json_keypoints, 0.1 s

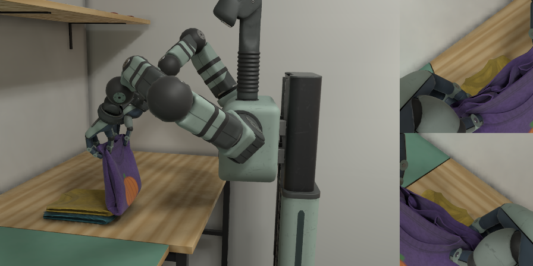R 420 49 206, -10 33 -94, 98 -11 -14, 4, tips 12 33 104, 16 48 105, 3 49 105, -11 48 101. L 434 164 207, -18 -29 -94, -98 11 15, 3, tips 13 -34 103, 18 -49 105, 3 -49 105, -10 -48 101. Base. Camera 81 1280 497, 9 -98 -20, -100 -9 2
{"right": {"points": [431.7, 9.6, 318.6, 408.2, 50.3, 207.6, 431.4, 47.6, 204.2], "thumb": [11.8, 32.5, 103.9], "index": [16.1, 48.1, 105.5], "middle": [3.2, 49.3, 105.0], "ring": [-10.7, 48.3, 101.1]}, "left": {"points": [455.7, 199.1, 319.6, 423.1, 165.1, 208.6, 445.4, 162.6, 205.2], "thumb": [13.2, -33.8, 103.0], "index": [18.0, -48.6, 105.0], "middle": [3.2, -49.5, 104.7], "ring": [-10.1, -47.8, 101.0]}, "base": [0.0, 0.0, 0.000]}

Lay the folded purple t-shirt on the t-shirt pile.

{"right": {"points": [448.7, 8.6, 315.6, 422.5, 48.7, 205.1, 442.1, 46.4, 201.4], "thumb": [14.8, 52.0, 95.6], "index": [16.4, 34.3, 99.7], "middle": [3.9, 44.2, 102.1], "ring": [-10.6, 48.6, 101.3]}, "left": {"points": [470.6, 198.0, 317.1, 435.7, 163.9, 207.1, 455.2, 161.7, 203.4], "thumb": [14.8, -49.6, 96.2], "index": [17.0, -36.7, 100.2], "middle": [3.8, -44.3, 102.8], "ring": [-9.9, -47.8, 101.3]}}
